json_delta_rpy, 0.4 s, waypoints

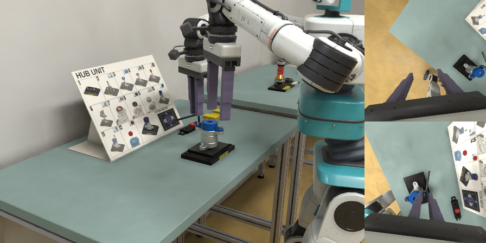R 453 77 142, -5 -4 -100, 73 -69 0, 19. L 337 368 239, 0 0 -100, 50 -86 0, 80. Base. Camera 182 1353 531, 23 -92 -31, -97 -25 2

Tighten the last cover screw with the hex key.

{"right": {"position": {"x": -0.8, "y": -4.6, "z": -16.9}, "rotation": {"roll": -0.4, "pitch": 0.3, "yaw": -0.1}}, "left": {"position": {"x": 0.0, "y": 0.3, "z": -0.1}}, "base": {"forward": -0.1, "left": 0.0, "turn_left": 0.0}}
